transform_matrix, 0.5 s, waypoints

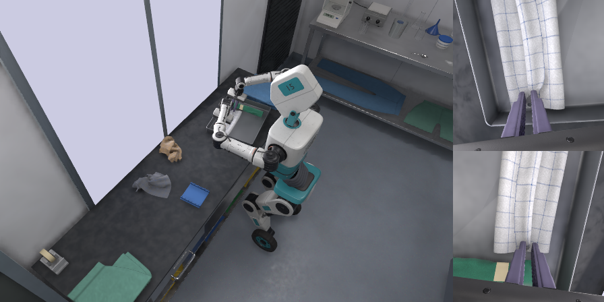R 583 -213 29, 13 3 -99, 97 20 13, 12. L 538 12 30, 13 3 -99, -97 -20 -13, 12. Base. Camera -290 1231 1639, 33 -53 -78, -81 -58 6
right matrix: -0.205 0.970 0.130 0.583 0.979 0.203 0.029 -0.213 0.002 0.134 -0.991 0.029; gripper: 0.012
left matrix: 0.204 -0.970 0.131 0.538 -0.979 -0.202 0.029 0.012 -0.002 -0.134 -0.991 0.030; gripper: 0.012
base: 0.000 0.000 0.000

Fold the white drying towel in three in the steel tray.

right matrix: -0.205 0.970 0.132 0.598 0.979 0.203 0.029 -0.210 0.002 0.135 -0.991 0.075
left matrix: 0.204 -0.970 0.132 0.554 -0.979 -0.202 0.028 0.015 0.000 -0.135 -0.991 0.077
